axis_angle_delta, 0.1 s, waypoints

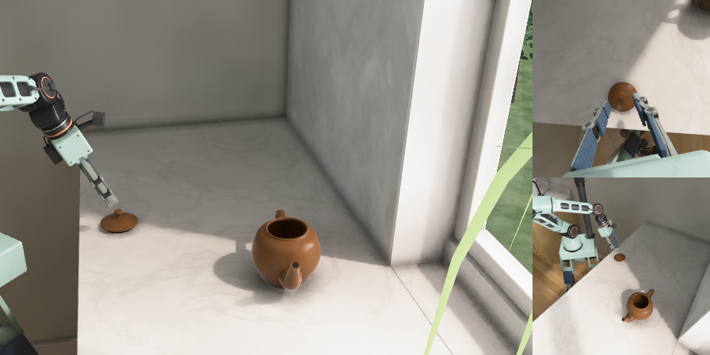R 203 320 95, 21 36 -91, 88 -48 1, 50. Camera 1169 -593 809, -45 76 -46, 85 52 2

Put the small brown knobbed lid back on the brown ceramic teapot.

position: 0.0 0.0 -0.4; rotation: 0.07 -0.78 -0.62 0.1
